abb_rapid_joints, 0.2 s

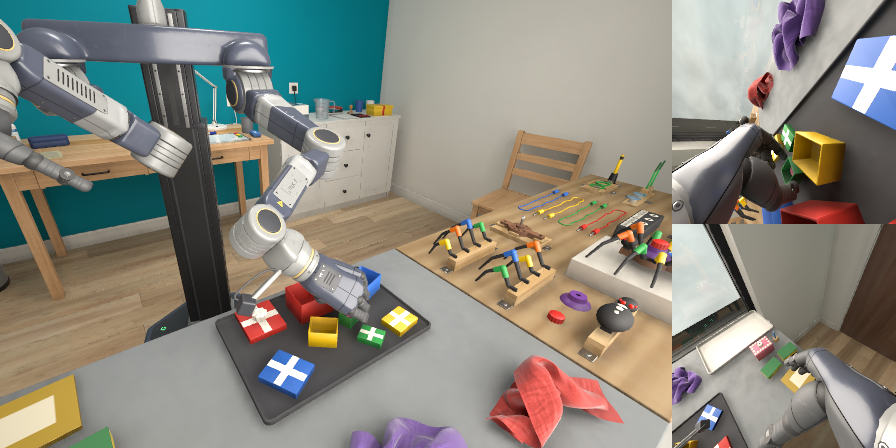R joints -46 73 52 96 -44 -98 33, 582 -88 272, 24 62 -75, 72 -63 -29, 96, tips 15 -12 123, 21 106 124, 4 106 125, -13 107 122, -28 104 102. L joints 23 70 -89 53 26 -95 60, 601 324 32, -35 46 -82, -79 -62 -1, 20, tips 15 -22 124, 15 -71 125, 6 -43 74, -9 -40 66, -22 -40 59. Torso joints 524. Base. Camera 1029 140 451, -84 29 -45, 31 95 4
T_ROB_R: MoveAbsJ [-46.2,72.9,52.3,95.9,-44.0,-98.0,33.2], vmax, fine, tool0;
T_ROB_R: g_MoveTo 96.0;
T_ROB_R: Set_thumb [14.9,-12.0,123.1];
T_ROB_R: Set_index [21.1,105.6,124.2];
T_ROB_R: Set_middle [3.9,106.3,125.3];
T_ROB_R: Set_ring [-12.6,106.7,121.6];
T_ROB_R: Set_little [-28.2,104.3,102.2];
T_ROB_L: MoveAbsJ [23.0,70.1,-88.6,53.0,25.9,-95.4,60.0], vmax, fine, tool0;
T_ROB_L: g_MoveTo 20.2;
T_ROB_L: Set_thumb [15.2,-22.0,124.0];
T_ROB_L: Set_index [15.4,-71.2,125.1];
T_ROB_L: Set_middle [5.9,-43.1,74.1];
T_ROB_L: Set_ring [-9.4,-40.2,65.7];
T_ROB_L: Set_little [-21.5,-39.5,59.1];
Set_torso [523.7];
Set_base [0.0,0.0,0.0];

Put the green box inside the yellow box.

T_ROB_L: g_MoveTo 14.8;
T_ROB_L: Set_thumb [15.2,-26.0,124.0];
T_ROB_L: Set_index [15.4,-67.2,125.1];
T_ROB_L: Set_middle [5.8,-43.1,74.2];
T_ROB_L: Set_ring [-9.5,-40.1,65.3];
T_ROB_L: Set_little [-21.4,-39.5,58.7];
Set_base [-0.2,0.0,0.0];
